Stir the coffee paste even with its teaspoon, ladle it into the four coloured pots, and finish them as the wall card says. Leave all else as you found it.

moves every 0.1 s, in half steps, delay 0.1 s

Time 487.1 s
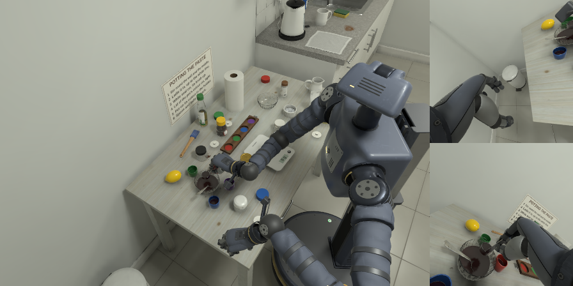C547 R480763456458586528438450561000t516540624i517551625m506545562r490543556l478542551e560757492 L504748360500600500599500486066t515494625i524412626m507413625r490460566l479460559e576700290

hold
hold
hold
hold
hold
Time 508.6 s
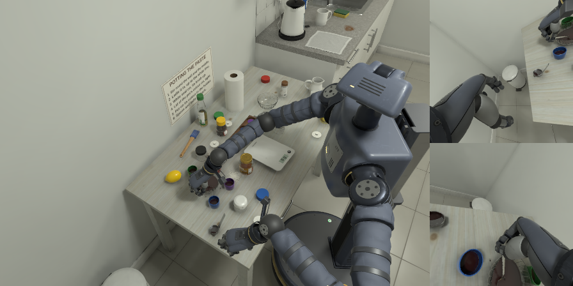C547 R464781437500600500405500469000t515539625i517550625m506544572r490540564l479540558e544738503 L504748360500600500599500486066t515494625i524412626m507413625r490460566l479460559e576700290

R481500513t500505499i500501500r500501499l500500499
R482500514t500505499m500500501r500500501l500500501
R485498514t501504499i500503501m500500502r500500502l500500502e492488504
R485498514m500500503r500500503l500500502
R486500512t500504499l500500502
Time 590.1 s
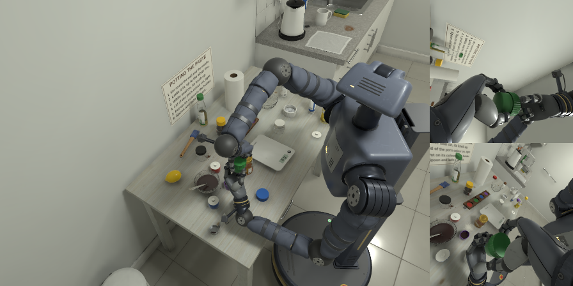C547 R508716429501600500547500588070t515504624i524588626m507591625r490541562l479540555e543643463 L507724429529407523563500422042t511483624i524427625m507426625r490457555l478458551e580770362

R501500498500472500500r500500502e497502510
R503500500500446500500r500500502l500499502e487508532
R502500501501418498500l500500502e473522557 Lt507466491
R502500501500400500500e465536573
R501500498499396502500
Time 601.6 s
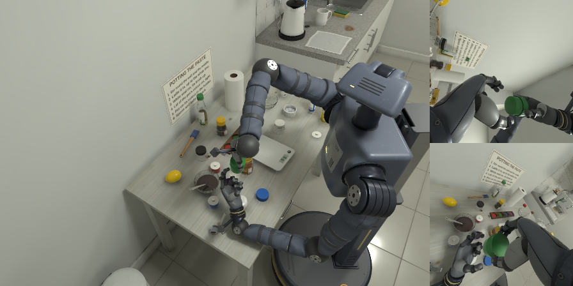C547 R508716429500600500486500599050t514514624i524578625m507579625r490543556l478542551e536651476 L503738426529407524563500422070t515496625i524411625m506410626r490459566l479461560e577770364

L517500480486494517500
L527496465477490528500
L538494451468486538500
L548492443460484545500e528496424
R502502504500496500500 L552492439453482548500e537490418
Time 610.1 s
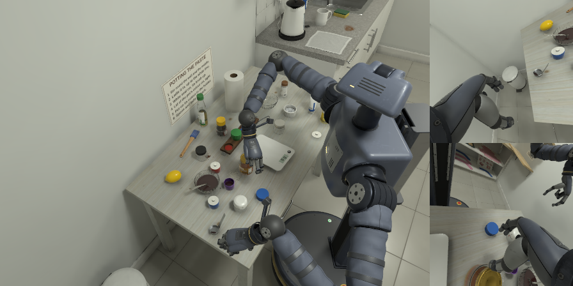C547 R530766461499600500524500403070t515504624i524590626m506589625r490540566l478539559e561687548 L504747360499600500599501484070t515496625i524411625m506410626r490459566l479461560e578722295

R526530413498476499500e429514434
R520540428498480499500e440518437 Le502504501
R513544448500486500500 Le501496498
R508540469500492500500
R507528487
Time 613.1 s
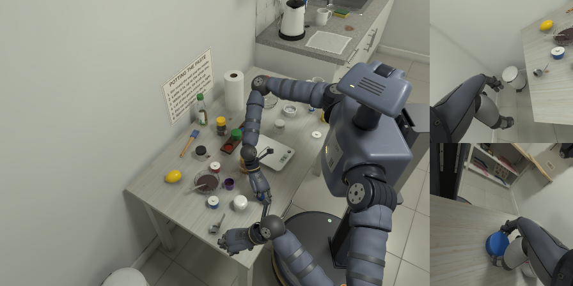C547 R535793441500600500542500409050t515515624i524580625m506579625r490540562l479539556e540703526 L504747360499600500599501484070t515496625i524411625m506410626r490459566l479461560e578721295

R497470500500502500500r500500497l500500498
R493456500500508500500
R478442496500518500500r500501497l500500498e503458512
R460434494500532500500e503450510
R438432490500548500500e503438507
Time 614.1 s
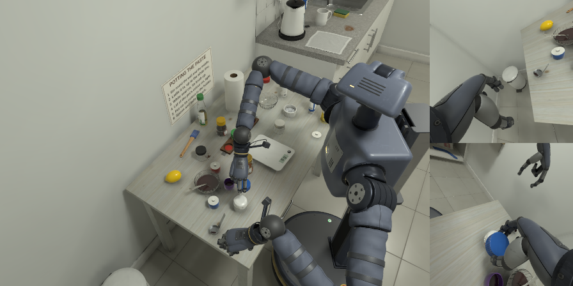C547 R511765437500600500477500403049t515515624i524580625m506578625r490541557l478541552e540679526 L504747360499600500599501484070t515496625i524411625m506410626r490459566l479461560e578721295

R423486487500562500500e486500478
R413494487500570500500e483538486
R409500486500574500500
R411504487499572502500
R427512489499560502500
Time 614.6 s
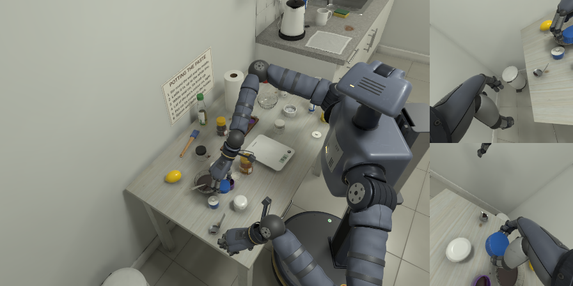C547 R489762434500600500426501433049t515515624i524580625m506578625r490542556l478541551e536679519 L504747360499600500599501484070t515496625i524411625m506410626r490459566l479461560e578721295

R447518491500546500500
R469522495500528500500
R487520498502512501500
R497514500502504501500
R500506500
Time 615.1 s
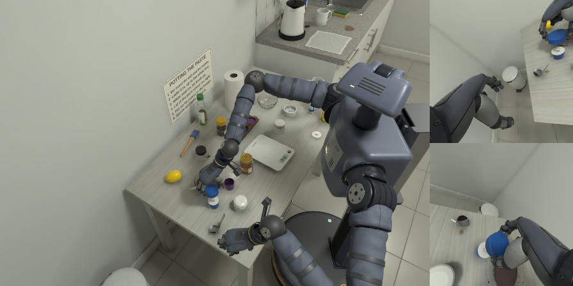C547 R479767432500600500410500457049t515515624i524580625m506578625r490542556l478541551e531686511 L504747360499600500599501484070t515496625i524411625m506410626r490459566l479461560e578721295

hold
hold
R500508500501500496500e497494490
R496520499504500491500
R491534499507500483500
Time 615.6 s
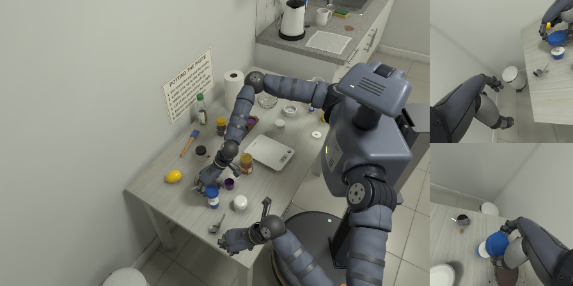C547 R479769432502600501409502458049t515515624i524580625m506578625r490542556l478541551e531686510 L504747360499600500599501484070t515496625i524411625m506410626r490459566l479461560e578721295

R491548496511502478500
R491552496510502480500
R494546495506500485500
R497534500504500491500
R502526501
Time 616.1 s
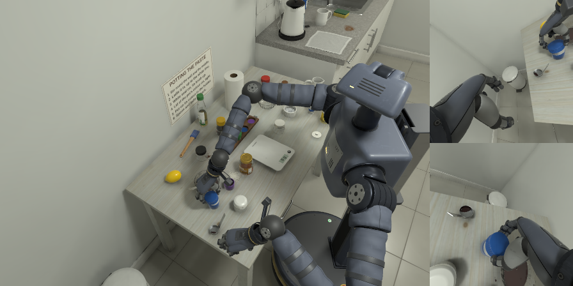C547 R477780432518598508411520459049t515515624i524580625m506578625r490542556l478541551e528692501 L504747360499600500599501484070t515496625i524411625m506410626r490459566l479461560e578722295

R505516504500500500500e500502497
R508510503499500502500
R506502505497500508500
R508504506493500513500
R508504506490500520500
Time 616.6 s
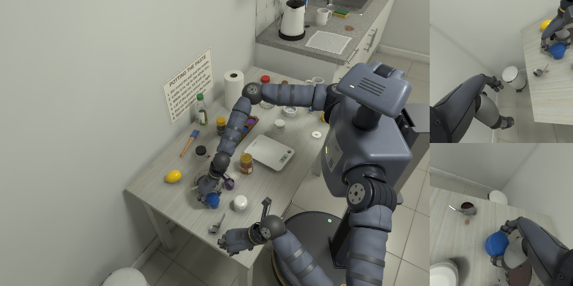C547 R478784432516598507411517459049t515515624i524580625m506578625r490542556l478541551e528693500 L504747360499600500599501484070t515496625i524411625m506410626r490459566l479461560e578721295

R509504504489500522500
R508504503492500519500
R504502501493500513500
hold
R500500500499500502500
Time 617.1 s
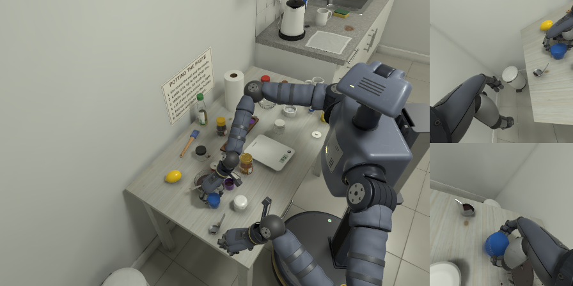C547 R480785433500600500409500458049t515515624i524580625m506578625r490542556l478541551e530697508 L504747360499600500599501484070t515496625i524411625m506410626r490459566l479461560e578721295

hold
hold
hold
hold
R502502501500508500500t501535491i498482497r500501500
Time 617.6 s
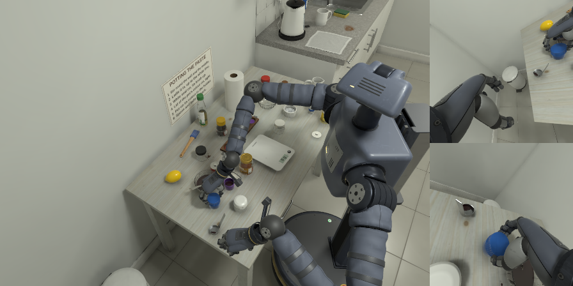C547 R480785433500600500409500458049t515515625i524580625m506578625r490542556l478541551e530697508 L504747360499600500599501484070t515496625i524411625m506410626r490459566l479461560e578721295

R502506501500526500500
R501508498500550500500
R501512498500574500500
R501512498500582500500
R503512500501570498500
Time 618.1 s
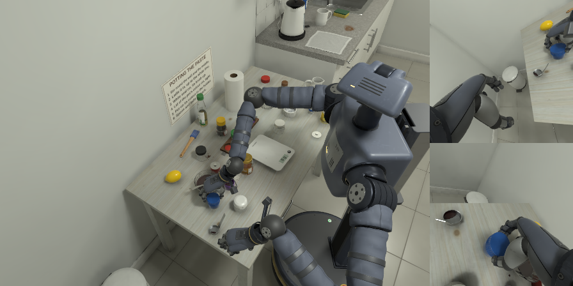C547 R479785433500600499400500498049t513515624i524579625m506579625r490543556l478541551e530702505 L504747360499600500599501484070t515496625i524411625m506410626r490459566l479461560e578721295

R503514500501546498500t505535490
R503512500501522498500
hold
hold
R503506500e498494496 L504494505507502497500
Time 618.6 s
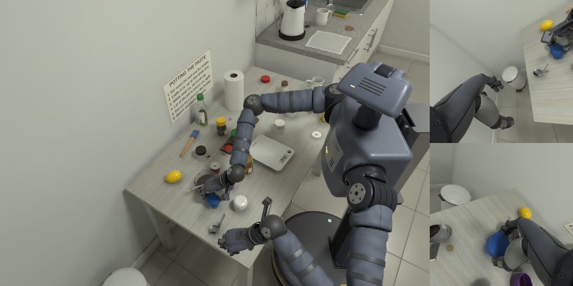C547 R479785433500600500404500526049t513515624i524579625m506579625r490543556l478541551e529707498 L504747360499600500599501484070t515496625i524411625m506410626r490459566l479461560e578721295

R503498500e499488502 L512486511517504497500
R503482500500498500500t506535491i498482497e498484503 L526476522532508493500
R504464501500496500500 L538468532547514490500
R510444500500486500500 L550470541559518486500
R516434499500472500500 L555480547566518484500
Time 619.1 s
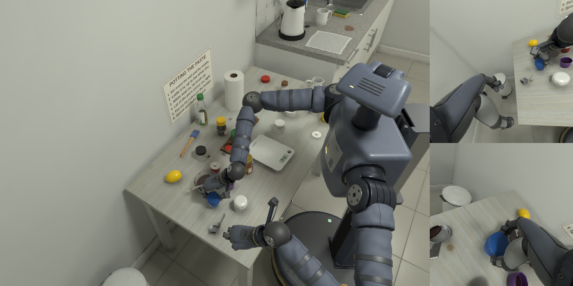C547 R480780433500600500403500524049t516514624i524579625m506578625r490543556l478541551e528704498 L510742366506596527597500476070t515496625i524411625m506410626r490459566l479461560e584716291

R521428498500454500500e509444549 L551492552570518479500e547476490
R528424498500442500500t501536491e513436557 L541502552569518476500
R534422497500434500500 L527508552569518473500
R535422496501430498500 L516508553567518472500
R535420496500428497500 L506508556565518471500
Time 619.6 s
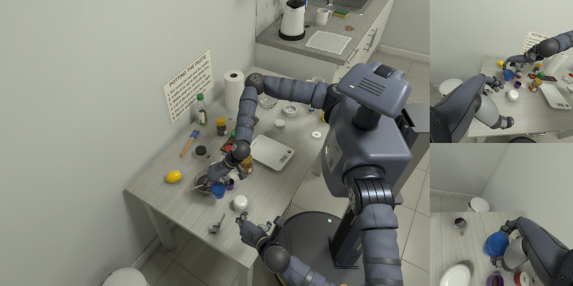C547 R487760432500600500403500476049t516514624i524579625m506578625r490543556l478541551e531690511 L522740381532560574592500460070t515496625i524411625m506410626r490459566l479461560e595719291

R536420499498428499500e531440549 L501510557565520468500
R536420499498428499500 L497512559565520465500
R537420497500428500500 L496512561561518463500
R535422496500428500500 L496512561560518462500
R535420496498428499500 L490510562558518461500
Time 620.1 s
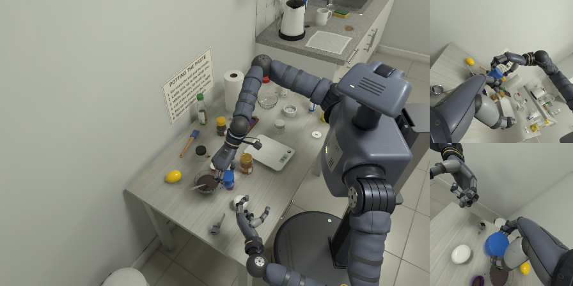C547 R497739431499600501438500421049t516514624i524579625m506578625r490543556l478541551e539676523 L523740397555497583583500445070t515496625i524411625m506410626r490459566l479461560e590749311

R535420496500428497500 L479512564556518457500
R536424499500428497500 L468510565554520455500
R532430496500434497500 L456510564554520453500e468548623
R528440495501444498500 L449510564552518451500e474542639
R521456498501460498500t501536490 L449506564548518451500e480528631
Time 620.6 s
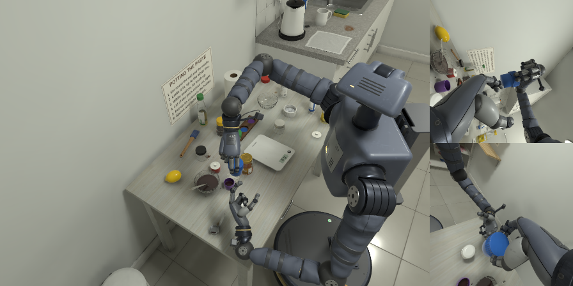C547 R506719430499600500496500400049t516514624i524579625m506578625r490543556l478541551e540675525 L515741413554436555572500431070t515496625i524411625m506410626r490459566l479461560e583766340

R513472499500476497500 L453500562544516453500
R506488499500488497500 L465492551535514461500
R503498500500496500500 L478484541524510470500
L494472525512504484500
L506464516505502494500
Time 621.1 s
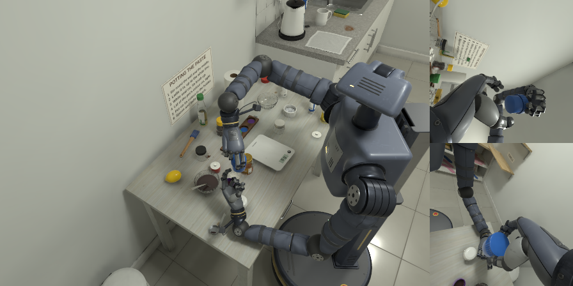C547 R508715430500600500512500401049t515514624i524579625m506578625r490543556l478541551e539676523 L504738426531408524563500422070t515496625i524411625m506410626r490459566l479461560e579770366

L512458511
L513458509
L513462509
L511468508
L508476506
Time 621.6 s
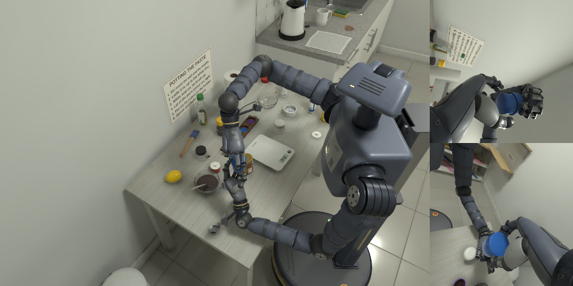C547 R508715430500600500512500401049t515514624i524579625m506578625r490543556l478541551e539676523 L507727429530407523562500422070t515496625i524411625m506410626r490459566l479461560e583771367

L505486504t500496500i500504500m500504500
Lt500489500i500512500m500512500
Lt500489500i500512500m500512500
L500500500t500489500i500512500m500512500
Lt500490500i500512500m500512500
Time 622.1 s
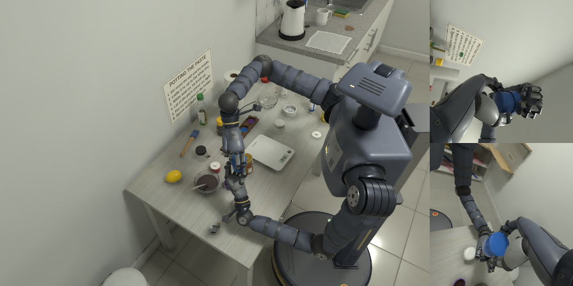C547 R508715430500600500512500401049t515514624i524579625m506578625r490543556l478541551e539676523 L508725429530407523562500422048t515485625i524422625m506422626r490459566l479461560e583771367

Lt500502500i500501500m500501500
Lt501489498i499505499m500505498r500500499l500499499
Lt502474494i498510497m499510495r500500497l501500497
Lt503466490i498516496m499516494l501500497
Lr500500497l501500497
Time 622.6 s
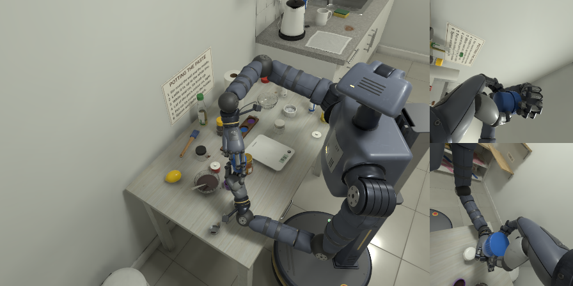C547 R508715430500600500512500401049t515514624i524579625m506578625r490543556l478541551e539676523 L508724429530407523562500422043t515483624i524425625m506425625r490459564l479461558e583771367

Lt503466490i498519496m500518495r500500497l500500497
hold
Lm500518494r500500497l500500498
R500498500500502500500 Lt502473494i499515497m500514496l500499498
R500500500500520500500 Lt502476494i499514497m500513496r499499497
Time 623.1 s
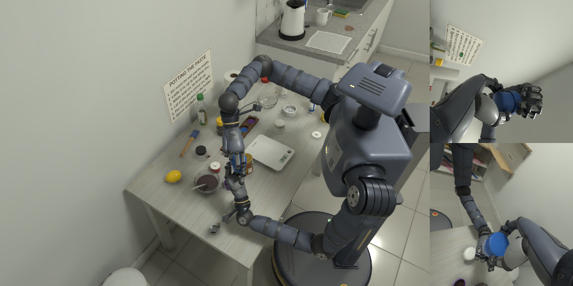C547 R508715430500600500512500401049t515514624i524579625m506578625r490543556l478541551e539676523 L508724429530407523562500422042t515483624i524425625m506425625r491459559l479461554e583771367

R500500500500542500500e519472518 Ll500499498
R502500501501564498500 Lt501474494i498515497m500514496r500499498
R503498502500578500500e535430516 Lt502469492i498517496m500516495l500499499
R504498501500584500500 Lt502466490i498519495m500518494r500499499
R503498500500584500500 Ll500499499
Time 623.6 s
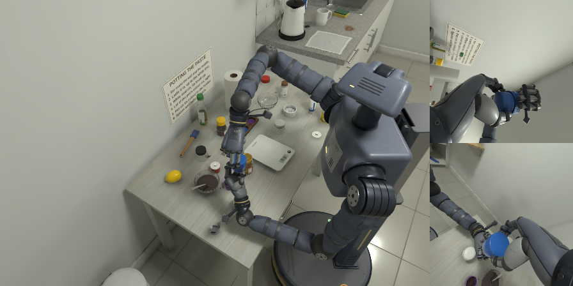C547 R508715430500600500462500407049t514514624i524579625m506578625r490543556l478541551e544666527 L508725429530407523562500422042t516483624i524425625m506425625r490458557l478459551e583772367

R501500498500586500500e519424470 Lr499499499
R501500498500586500500 Li497518496
R503500500500588500500
R503500500500594500500e498442424
R501500498500598500500
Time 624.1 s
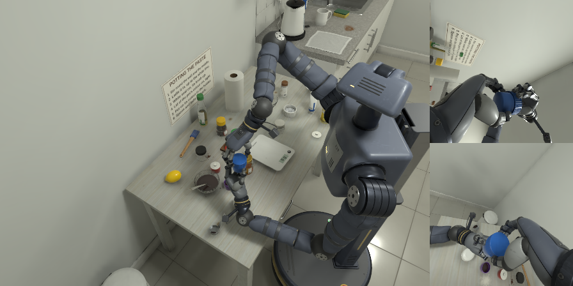C547 R509715430500600500408500461049t514514624i524579625m506578625r490543556l478541551e549648519 L508724429530407523562500422042t515483624i524426625m507426625r490457556l478458550e583771367

R501500496500602500500e493452397
R501500496501602498500
R502500497501602498500e494474395
R501500498498602499500 Lt502473493i499515497m499514496r500499500
R501500498500602500500 Lt502475494i499513497m499512496
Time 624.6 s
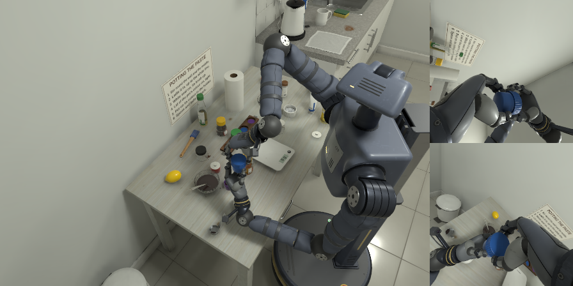C547 R509715430500600500413500549049t514514624i524579625m506578625r490543556l478541551e547637493 L508724429530407523562500422042t515483624i524426625m507426625r490457556l478458550e583772367

R502500497501600498500 Lt501474494i498514497m499513496
R501500496500600497500e462546443 Lt501472493i498515497m500514496
R499500494498600499500t505535491m500481494e441582472
R500502497498594499500e438596487
R500504500500588497500e468556479 Lt500469492i498517496m500516495
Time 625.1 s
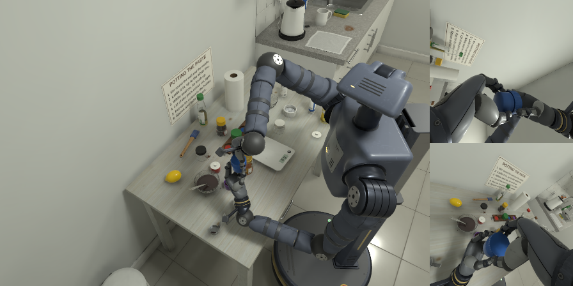C547 R509715429499600500485500599049t513514624i524579625m506578625r490543556l478541551e539645477 L508724429530407523562500422043t517483624i524425626m506426626r490457556l478458550e583772367

R501502498500576497500e517480456 Lt500465490i498519495m499517494
R502500497498562499500e547436438
R502496494497542500500e543448450
Lm500517494
R497500500498504499500
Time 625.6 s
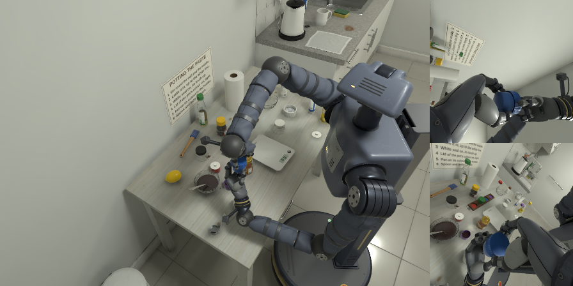C547 R509715429500600500539500592049t514514624i524579625m506578625r490543556l478541551e542643466 L508724429530407523562500422042t516483624i524426625m506426626r490457556l478458550e583771367

hold
Rt505534492i498483497m500482494
Rt502517498i499492499m500491498
Rt500499500i500501500m500500501
Rt500499500i500502500m500501500
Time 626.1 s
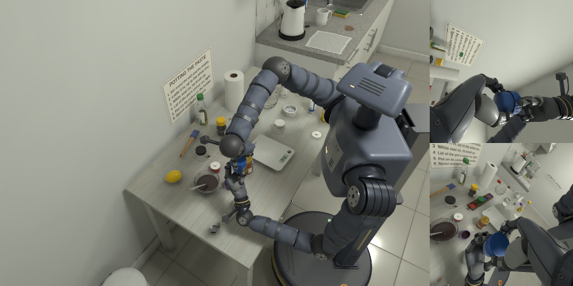C547 R509715429500600501539500592051t514513624i524579625m506579625r490543556l478541551e543643465 L508724429530407523562500422042t516483624i524426625m506426626r490457556l478458550e583772367

Rt500498500i500503500m500502500
Rt501497500i500503500m500503500
Rt501491500i500508500m500507500r500499502l500499501 Lt501474494i498514497m500513496
Ri500508500m500509499r500497504l500499503 Lt501476494i498513497m500512496
Rt501496500i500504500r500498506l501497504 Lt501475494
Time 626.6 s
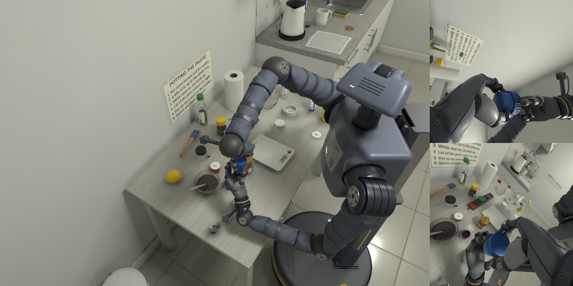C547 R509715429500600500539500592066t514506625i524588626m506586626r490542557l478541552e543643466 L508725429530407523562500422042t514483624i524426625m506426626r490457556l478458550e583772367

Ri500499500m500501500r500499503l501499505 Lt502475494
Rm500498500r500500502
R502502501500488500500t500501500r500500502l500500502
R502502501500466500500l500500502e489506522
R502500501500440500500r500500502e476522544
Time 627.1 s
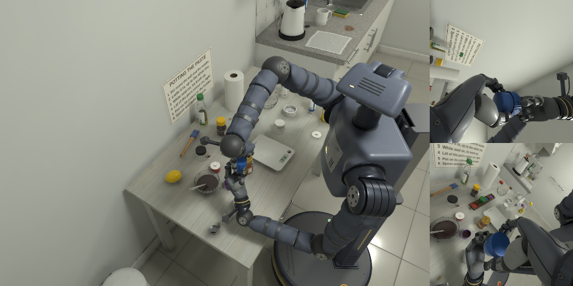C547 R509715429500600500533500594069t515505624i524588626m506589625r490540563l478539557e543643466 L508725429530407523562500422043t514483624i524426625m506426625r490457556l478458550e583772367

R502500501500416500500r500500502l500500502e466540564
R500500503500402500500r500500502
R500498503499400502500
R502498501499400502500r500500501
R503498500500398500500l501500500 Lt504475495
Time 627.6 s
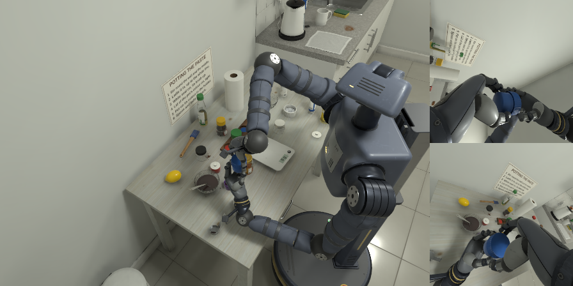C547 R509715429500600499455501589069t515505624i524588626m506589625r490540566l478539560e538647480 L508725429530407523562500422043t514483624i524426625m506426625r490457556l478458550e583772367

R499500502500398500500e510496579
R498500503500398500500
R500500503500398500500
R502500501500398500500e516528598
R500500503500400500500 Lt502472493m500513496
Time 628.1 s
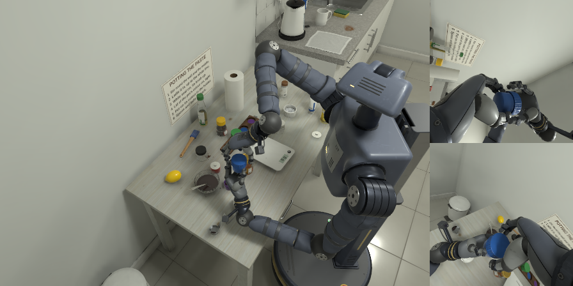C547 R509715430501600500401501516069t515505624i524588626m506589625r490540566l479539560e541648502 L508725429530407523562500422043t515484624i523426625m506426625r490457556l478458550e583771367

R499500502500400500500 Lt502469492i499515497m500514496
R499500502500402500500e516552581 Lt503466490i498517496m500516495
R496502502498406499500 Lt503464490i498518496
R497500500498410499500 Lt503466491i498517496m499516495
R497500500498414499500 Lt502475495i499513498m499512497
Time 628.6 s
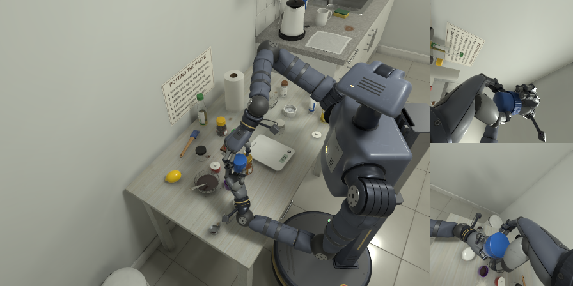C547 R509715430500600501426501433069t515505624i524588626m506589625r490540566l479539560e545660524 L508725429530407523562500422042t515483624i524426625m507426625r490457556l478458550e583772367

R497500498500414500500e482572512
R497502498500408500500e467598494
R497502500500404500500 Li498513497m500512496
R499502502500416500500
R501498498500438500500t500503500i500497500m500497500
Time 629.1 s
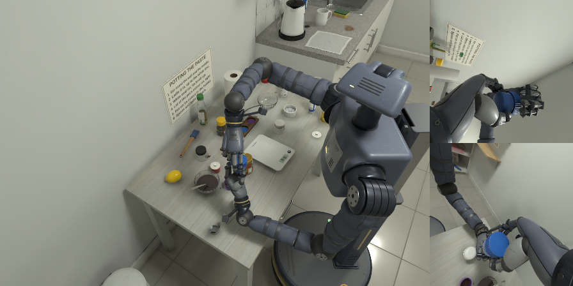C547 R508715430500600500499500400069t515505624i524588626m506589625r490540566l479539560e539680525 L508725429530407523562500422043t515484624i524426626m506426625r490457556l478458550e583772367

R502500497500464500500t500511500i500489500m500488500
Rt500511500i500489500m500488500
Rt500511500i500489500m500488500
Rt500499500i500499500m501500500
Rt501511499i499495499m500496499r500500499l500500499
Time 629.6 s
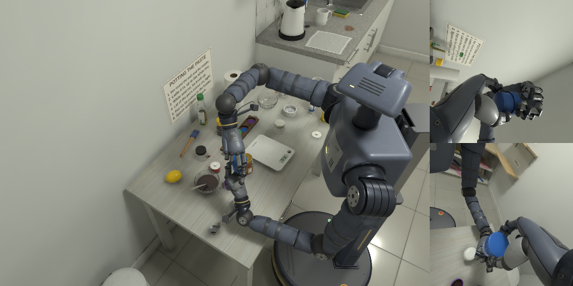C547 R508715430500600500521500402051t515512625i524580626m506578626r490540566l479539560e536684520 L508725429530407524562500422043t515484624i524426625m506426625r490457556l478458550e583772367

Rt502525496i498488498m500490497r500500497l500500497 Lt503474494
Rt503535491i498483497m499484495
Ri498482497r500500497l501500497
Rt503535491i498480496m499482495r500500497
Rt503534491i498479496m500482495r500500497l501501498
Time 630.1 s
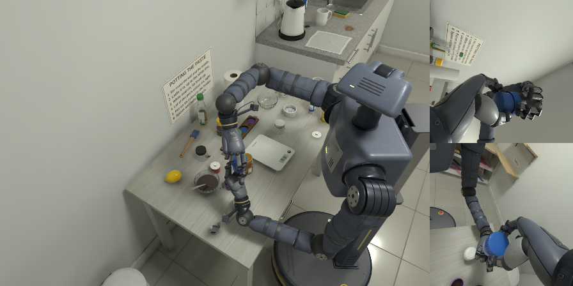C547 R508715430500600500520500402049t515515624i524580625m506578625r490540562l479539556e536684520 L508724429530407523562500422043t515484624i524426625m506426625r490457556l478458550e583772367

Rr500500497l500500498
hold
R500498500500502500500i498480496r500501497l500500498
R502500501500520500500
R502500501500542500500
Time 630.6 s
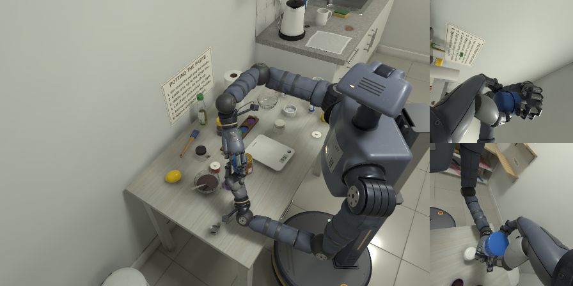C547 R508715430500600500518500402049t515515625i524579625m506577625r490541558l479540553e536684521 L508724429530407523562500422043t515484624i524426625m506426625r490457556l478458550e583772367

R502500501500566500500r499501499l500501499 Lt502472494i499514497
R502500501500584500500e531442532
R503500502500592500500
R504498501500592500500r500501499l500501499 Lt502470492i498515496m500514496
R504500498500592500500 Lt502468491i498516496m500515495
